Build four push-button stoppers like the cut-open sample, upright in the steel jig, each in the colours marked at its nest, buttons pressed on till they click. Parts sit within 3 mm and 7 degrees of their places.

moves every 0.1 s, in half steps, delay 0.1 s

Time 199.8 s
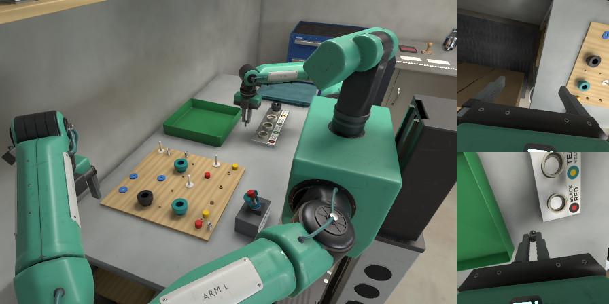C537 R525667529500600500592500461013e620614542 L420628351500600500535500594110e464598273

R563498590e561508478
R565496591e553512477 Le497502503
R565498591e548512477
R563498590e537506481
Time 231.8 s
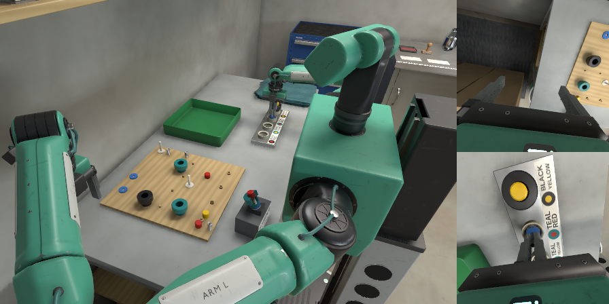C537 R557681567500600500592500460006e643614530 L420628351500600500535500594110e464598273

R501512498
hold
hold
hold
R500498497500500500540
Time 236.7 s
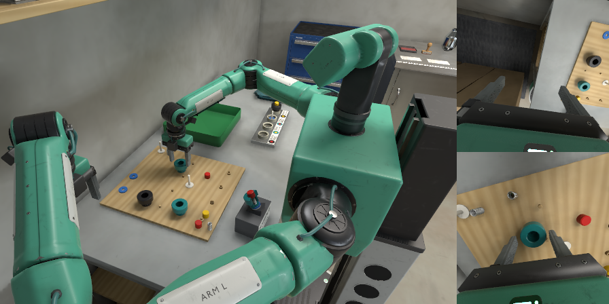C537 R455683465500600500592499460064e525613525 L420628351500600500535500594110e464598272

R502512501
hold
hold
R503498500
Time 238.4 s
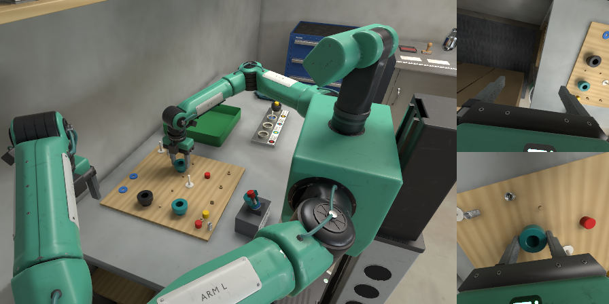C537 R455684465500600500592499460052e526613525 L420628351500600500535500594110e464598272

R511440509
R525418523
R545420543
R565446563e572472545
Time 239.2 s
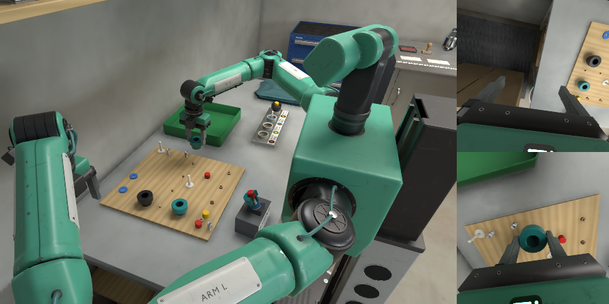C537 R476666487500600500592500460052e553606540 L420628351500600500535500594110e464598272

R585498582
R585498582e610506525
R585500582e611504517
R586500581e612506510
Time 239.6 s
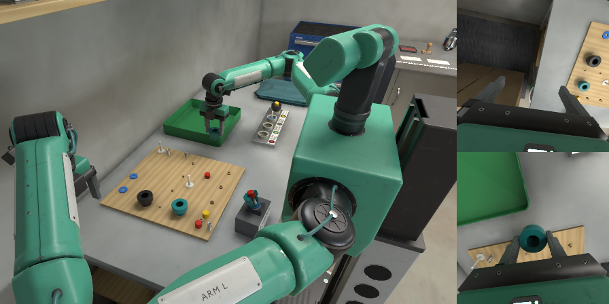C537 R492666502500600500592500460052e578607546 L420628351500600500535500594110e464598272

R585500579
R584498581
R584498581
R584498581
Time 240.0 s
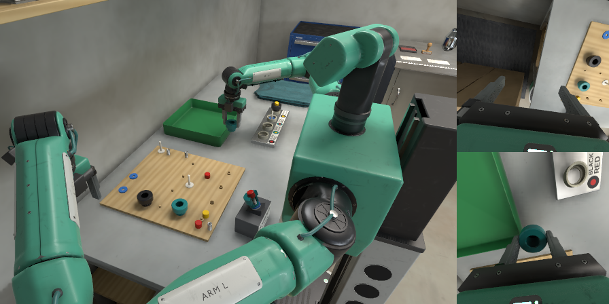C537 R510666520500600500592500460052e602610546 L420628351500600500535500594110e464598273

R584498581
R585498579
R585498579
R584498581
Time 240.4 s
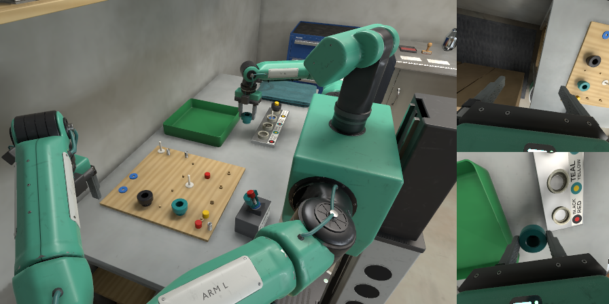C537 R527666537500600500592500460052e623613540 L420628351500600500535500594110e464598273

R584498581e570516467
R584498581
R581498578
R582498577
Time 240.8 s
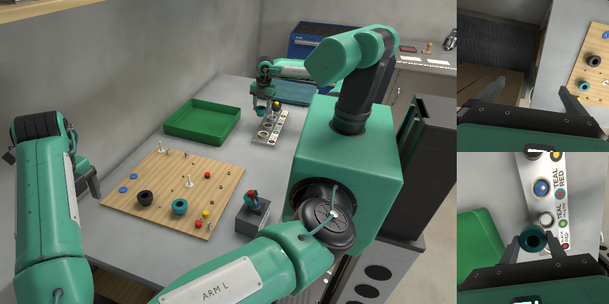C537 R545666555500600500592500460052e637615534 L420628351500600500535500594110e464598273

R569496564e534508479
R548498543e523510485
R523498522
R509498508
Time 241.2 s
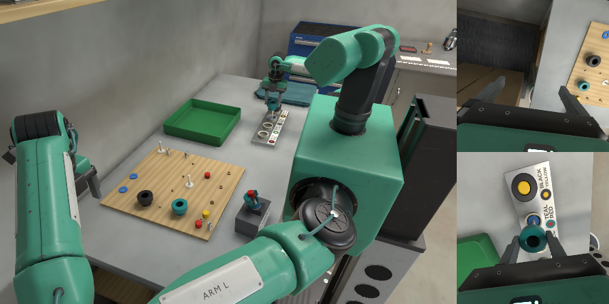C537 R557666567500600500592500460052e643617530 L420628351500600500535500594110e464598273

hold
hold
hold
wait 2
R500496497
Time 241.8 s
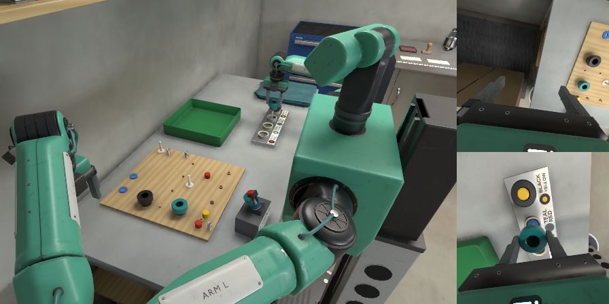C537 R557666567500600501592500460052e643617530 L420628351500600500535500594110e464598273

hold
R500496497
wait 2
R501506498
R503516497
R503518497
R503518497
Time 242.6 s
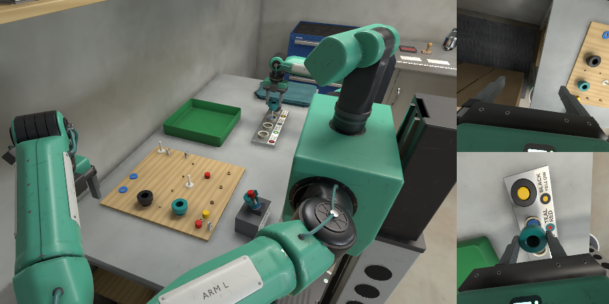C537 R558668567500600500592500460052e643616530 L420628351500600500535500594110e464598273

R501526498
R501536498
R501538498
R501534498
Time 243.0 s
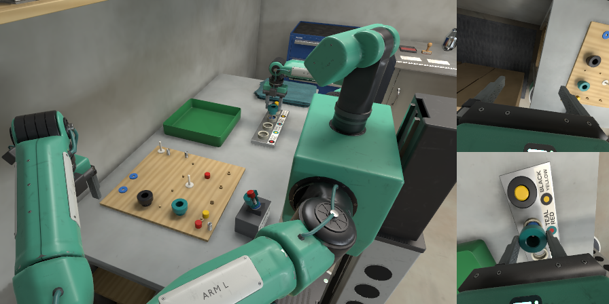C537 R557675567501600500592500460052e643616530 L420628351500600500535500594110e464598273

R501524498
R501514498
hold
hold
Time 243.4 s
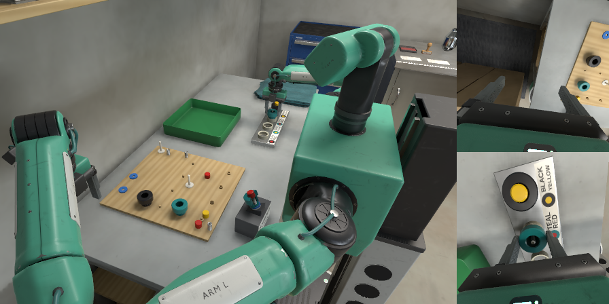C537 R557680567500600500592500460052e643615530 L420628351500600500535500594110e464598273

hold
R503498497500500500510
hold
hold
hold
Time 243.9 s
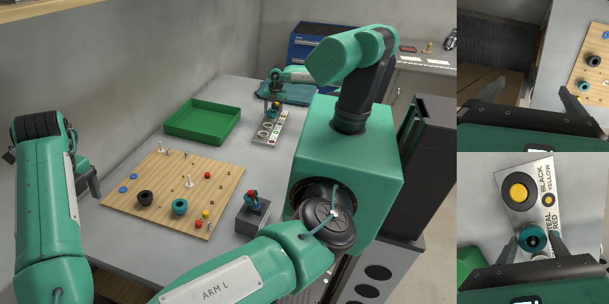C537 R558680567500600500592500460062e643615530 L420628351500600500535500594110e463598273

R500494497
R500480497
R500464497e500506500
R500462497e500506500
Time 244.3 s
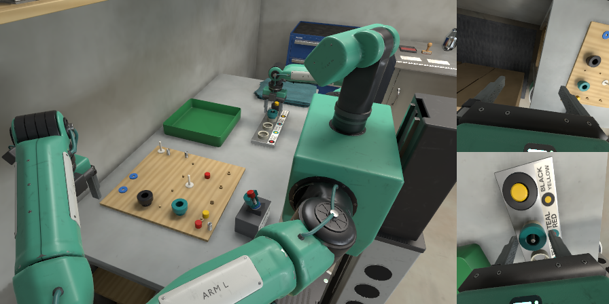C537 R557677567500600500592500460062e643616530 L420628351500600500535500594110e463598273

R492472494e495506503
R474484478
R453494460
R434498445
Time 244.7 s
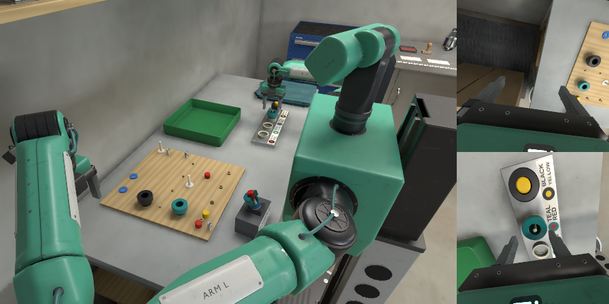C537 R552673563500600500592500460062e640616532 L420628351500600500535500594110e464598273

R422498434
R415498431
R413498429
R414498428
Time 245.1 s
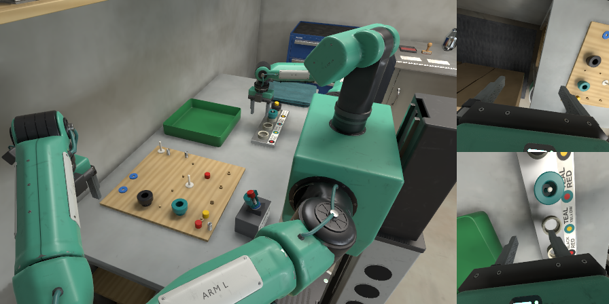C537 R535673549501600501592500460062e627613539 L420628351500600500535500594110e463598273

R416498429
R416498429
R415498431
R415498431
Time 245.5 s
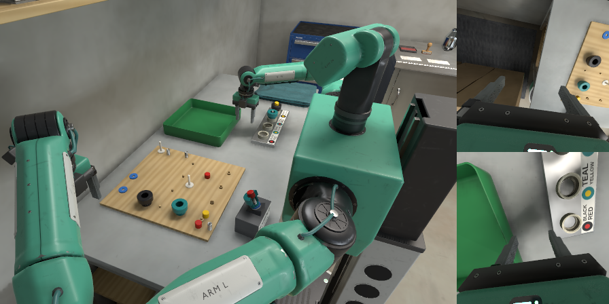C537 R514673532501600500592499460062e609612545 L420628351500600500535500594110e464598273

R415500431e398486513
R416500429e391480508
R416498429e392484504
R415498431
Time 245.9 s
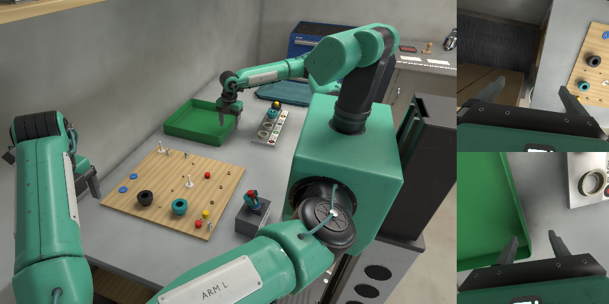C537 R498673519501600500592500460062e587609547 L420628351500600500535500594110e464598273

R415498431
R416500429
R415498431500500503500
R415498431
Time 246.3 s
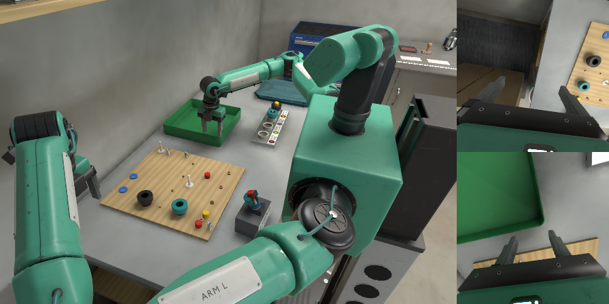C537 R480673505500600500592500460062e564608544 L420628351500600500535500594110e464598273

R416498429e393494465
R419498432e396496459
R424498438e405494457
R446500455e432502466
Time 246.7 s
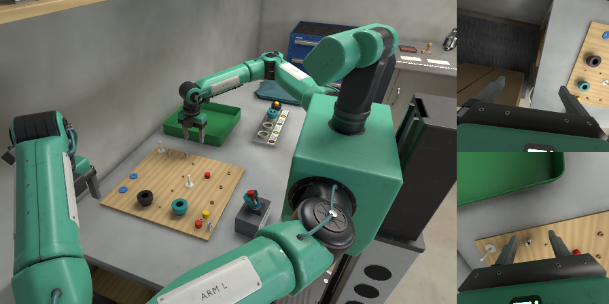C537 R462674490500600500592500460062e543607536 L420628351500600500535500594110e464597272

R466498472
R486498488
hold
hold
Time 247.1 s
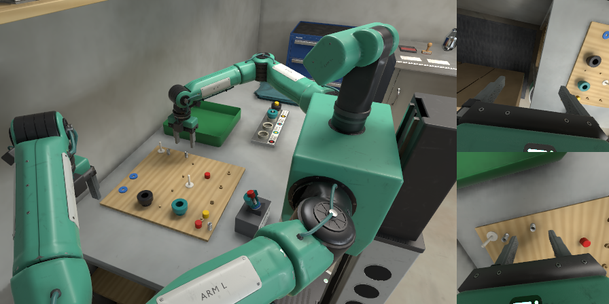C537 R457674487500600500592500460062e538607533 L420628351500600500535500594110e464597272

hold
hold
hold
R503498503
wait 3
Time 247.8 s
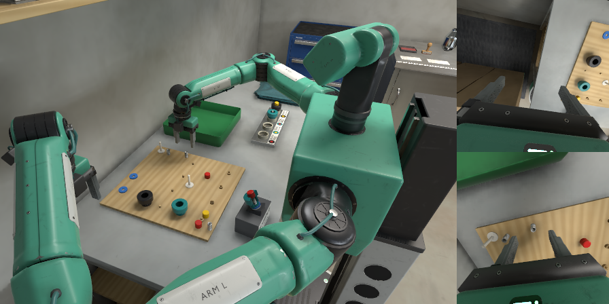C537 R457674487500600500592500460062e538607534 L420628351500600500535500594110e464597272

R503518500500500500463e494518498 Le498508506
R503536500
R503546500
R501540498
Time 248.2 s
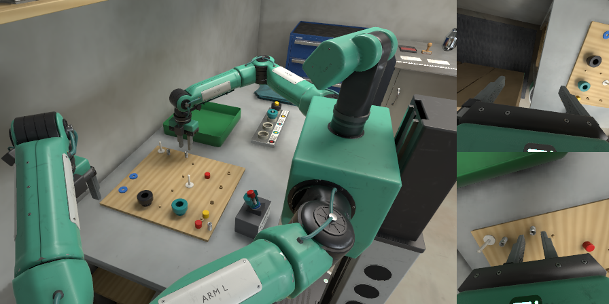C537 R457680487500600500592500460025e538611533 L420628351500600500535500594110e464598273

R503534500
R503520500
hold
R503500500
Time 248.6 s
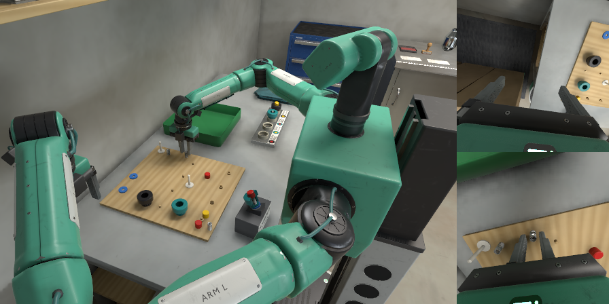C537 R457685487500600500592500460025e537613533 L420628351500600500535500594110e464598273

hold
hold
R502498501500500500483
hold
hold
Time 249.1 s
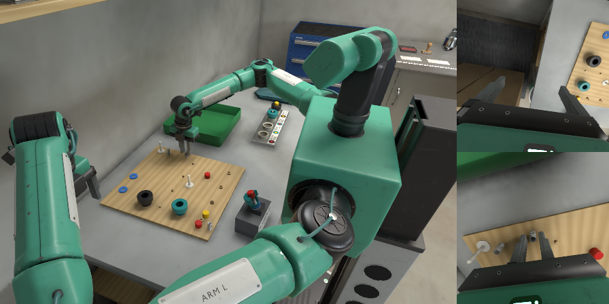C537 R458685487500600500592500460013e537613533 L420628351500600500535500594110e464598273

hold
R501496498
R501480498
R504456501
R517430511
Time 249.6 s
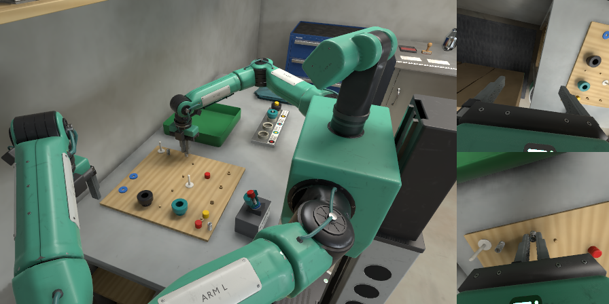C537 R458681487500600500592500460013e538611534 L420628351500600500535500594110e464598273

R533416526
R556430545
R578456560
R587482568e597494537
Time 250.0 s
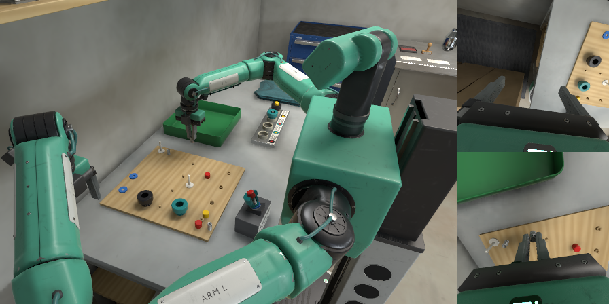C537 R468667495499600500592501460013e551607540 L420628351500600500535500594110e464598273

R590494570e601500532
R590498570e599508526
R593500570e605508521
R591500569
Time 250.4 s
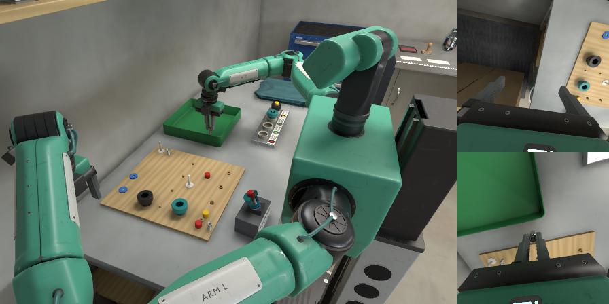C537 R489667512499600500592500460013e574607546 L420628351500600500535500594110e464598273

R590498570
R590496570
R591498569
R590500568
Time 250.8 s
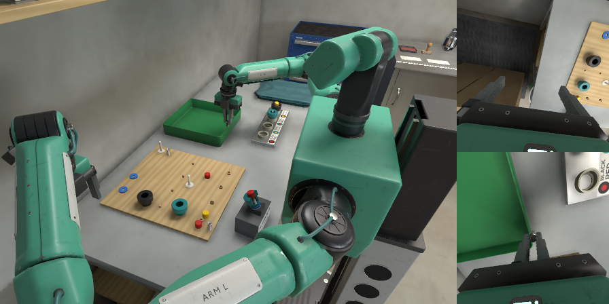C537 R506667526499600500592501460013e598610546 L420628351500600500535500594110e464598273

R588500569
R590498570
R590498570
R591498569
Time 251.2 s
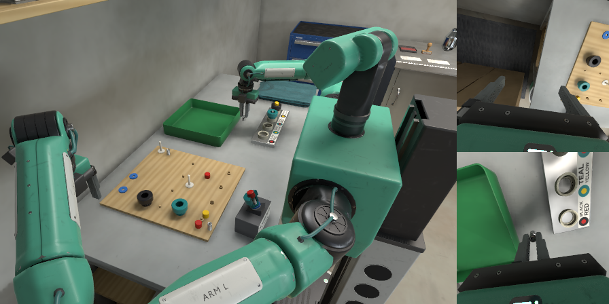C537 R524667541500600500592500460013e618614542 L420628351500600500535500594110e464598273

R590498567
R588498569
R588498569e564516468
R587498568e554518470
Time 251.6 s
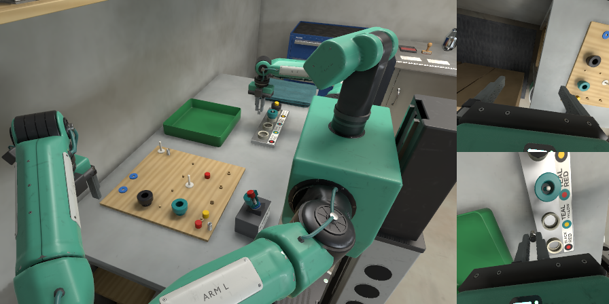C537 R543667556500600500592500460013e635616535 L420628351500600500535500594110e464598273

R583498562e547516472
R565498547
R542498530
R520496514
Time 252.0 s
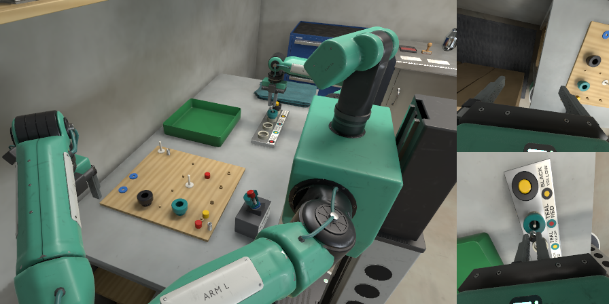C537 R557667567500600500592500460013e643619530 L420628351500600500535500594110e464598273

hold
R501498498
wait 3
R500496497
R498496496
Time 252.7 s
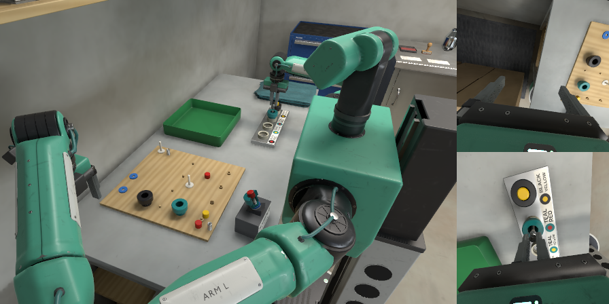C537 R558667567500600501592500460013e643618530 L420628351500600500535500594110e464598273

hold
hold
hold
R501506498
R503516497
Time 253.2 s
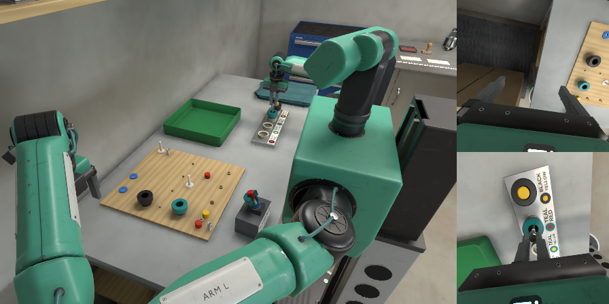C537 R557667567500600501592500460013e643618530 L420628351500600500535500594110e464598273

R504518498
R503516500
R501520498
R500524497
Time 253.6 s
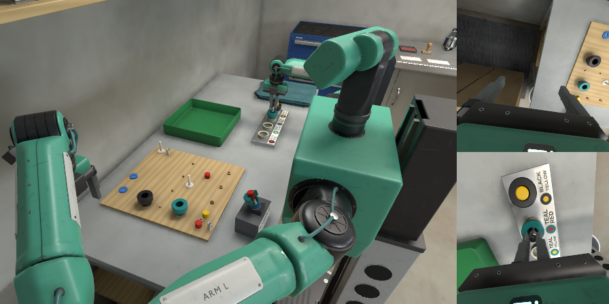C537 R557672567500600500592500460013e643618530 L420628351500600500535500594110e464598273

R501520498
R501514498
R501506498
hold
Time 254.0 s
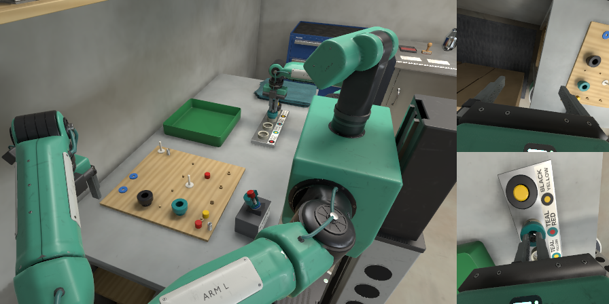C537 R557675567500600501592500460013e643618530 L420628351500600500535500594110e464598273

R501498498
hold
R503498497500500500521
hold
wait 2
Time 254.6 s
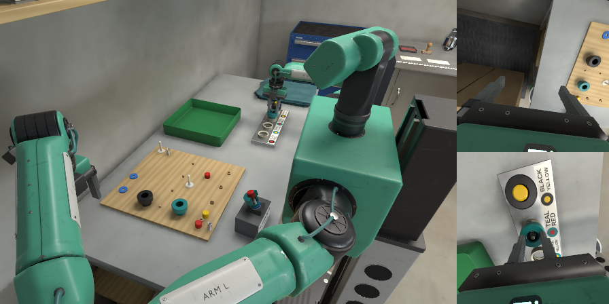C537 R558676567500600500592500460034e644618530 L420628351500600500535500594110e464598273

R501496498
R501488498
R498480496
R492484485
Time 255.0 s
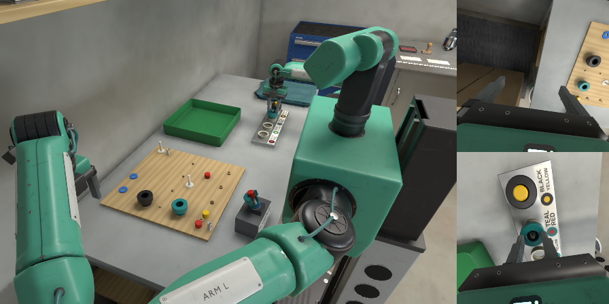C537 R557674567500600500592500460034e644618530 L420628351500600500535500594110e464598273

R482492472e489504507
R466498448e484506510
R452498426
R441498411
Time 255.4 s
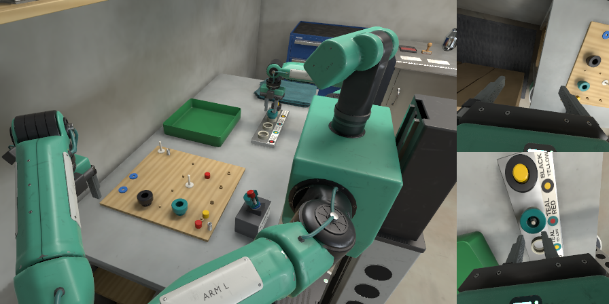C537 R549673555500600501592500460034e641618532 L420628351500600500535500594110e464598273

R439498407
R439498407
R441498406
R441498406
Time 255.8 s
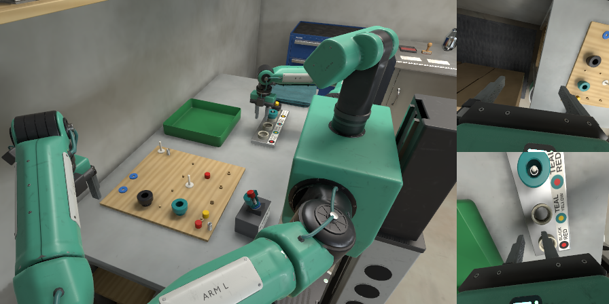C537 R538673538500600501592500460034e631615537 L420628351500600500535500594110e464598273

R439498407
R438500406
R438498406
R439498407
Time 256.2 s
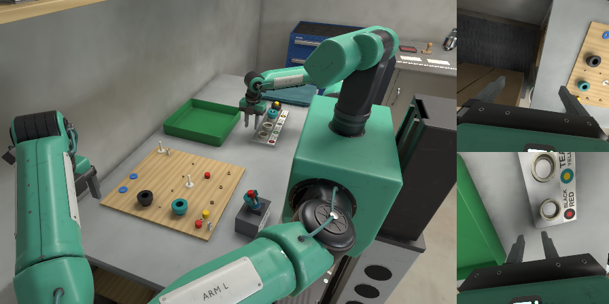C537 R524673518500600501592500460034e614613543 L420628351500600500535500594110e464598273

R439500407e393484522 Le499502502
R439500407e383482514
R439498407e379480508
R439498407
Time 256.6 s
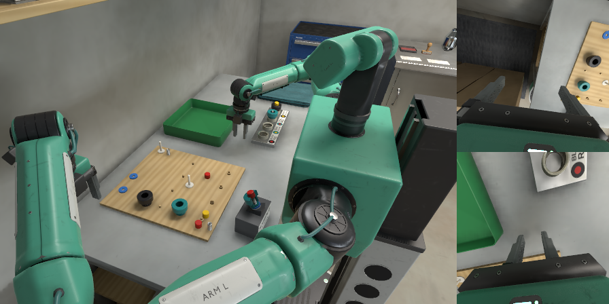C537 R511674498500600500592500460034e591610547 L420628351500600500535500594110e464599273

R438498409
R439500407
R439498407
R439498407
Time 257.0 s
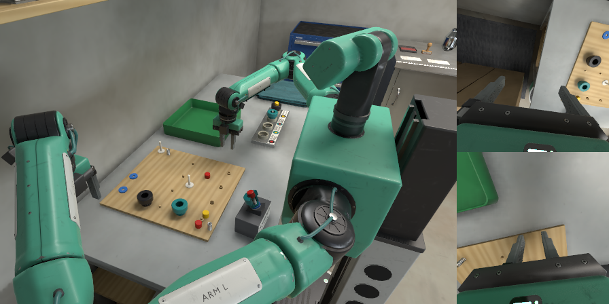C537 R498673479500600500592500460034e564608544 L420628351500600500535500594110e464598273

R441498409e380492459
R441500411e387492454
R446498418e399496452
R459500437e426500461
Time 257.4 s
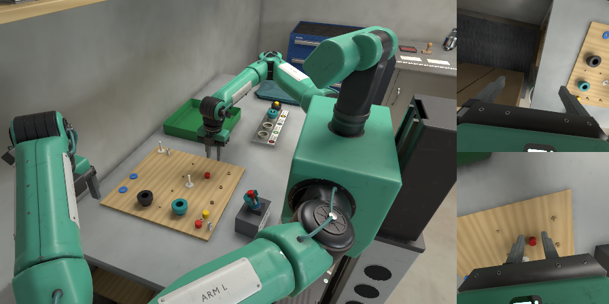C537 R486673460501600500592500460034e540606535 L420628351500600500535500594110e464598273

R475500461
R489498483
hold
hold
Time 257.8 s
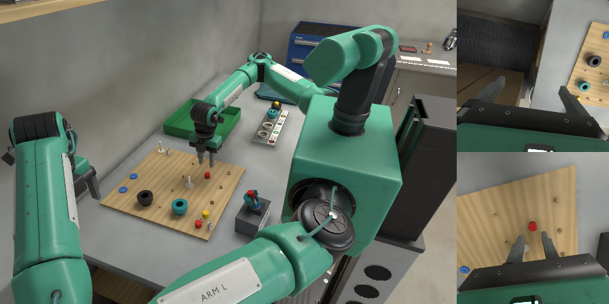C537 R482674455500600500592500460034e534606531 L420628351500600500535500594110e464598273

hold
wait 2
R504498501
R503500503
R503500503
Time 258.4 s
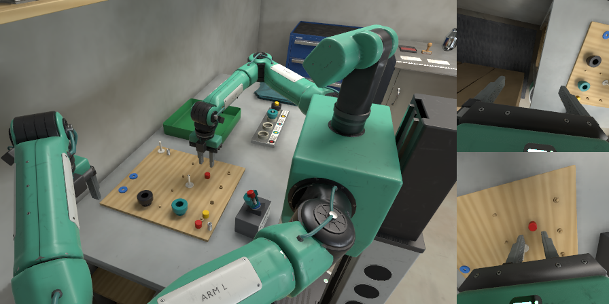C537 R482674455500600500592500460034e535606531 L420628351500600500535500594110e464598273

hold
hold
hold
R503520500
R503544500
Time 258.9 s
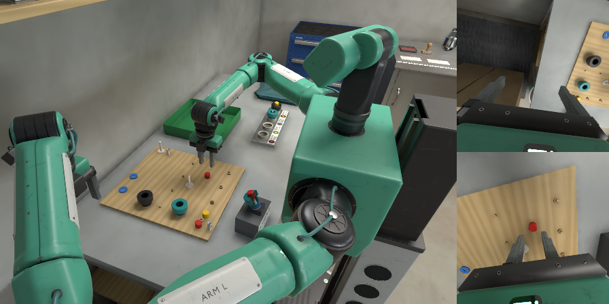C537 R482675455500600500592500460034e535607531 L420628351500600500535500594110e464598273

R502556501
R502552501
R503538500
R503524500
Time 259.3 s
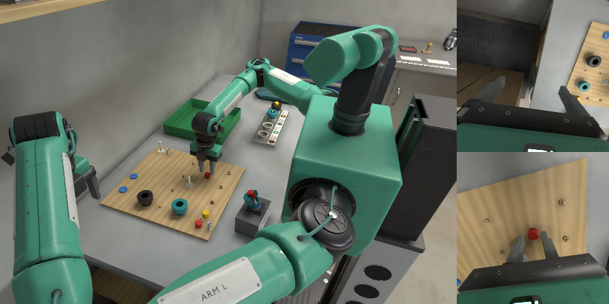C537 R482686455500600500592500460034e534613531 L420628351500600500535500594110e464598273

R503510500
hold
hold
R503498500500500500476
hold
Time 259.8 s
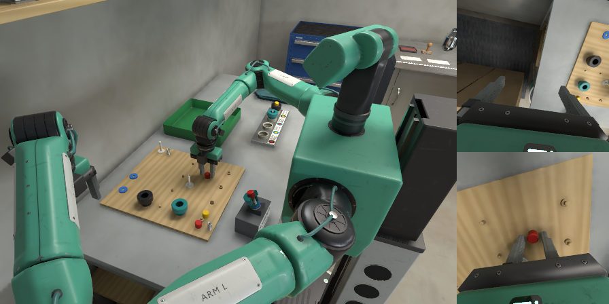C537 R482687455500600500592500460034e534614531 L420628351500600500535500594110e464598273

hold
hold
R502496501
R502480501
R503460503
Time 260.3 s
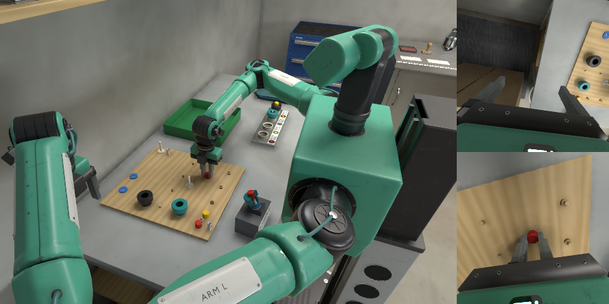C537 R482686455500600500592500460021e534613531 L420628351500600500535500594110e464598273

R511432515e519464511
R521416531e537450518
R539428553e565464531
R553454573e589484541
